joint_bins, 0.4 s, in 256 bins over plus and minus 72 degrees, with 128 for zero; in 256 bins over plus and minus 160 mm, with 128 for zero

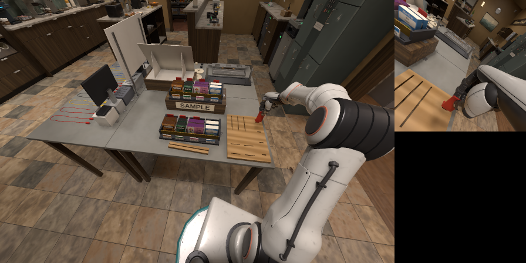R joints 1 31 87 21 28 -46, 795 59 112, 6 2 -100, 96 28 7, 0, tips 21 55 176, 33 76 178, 8 76 178, -14 58 86, -30 57 77. Torso joints 447. Base. Camera 12 188 712, 58 26 -77, 41 -91 0

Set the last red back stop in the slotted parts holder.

118 116 137 112 127 151 0 128 128 128 128 128 128 128 128 128 127 129 125 128 129 126 128 128 128 128
